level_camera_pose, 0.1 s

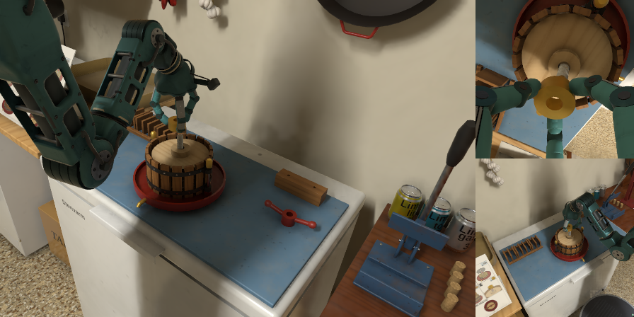R -115 410 787, 2 99 14, -66 12 -74, 36, tips 0 -25 151, 23 13 152, -24 14 152. Base. Camera 611, 5 54 84, 100 -8 0
R471603447502599514434512426036t500500500i500500500m500500500 B500500500

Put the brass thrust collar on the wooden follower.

R473602445503599514433512427022t500531482i462478472m540477471
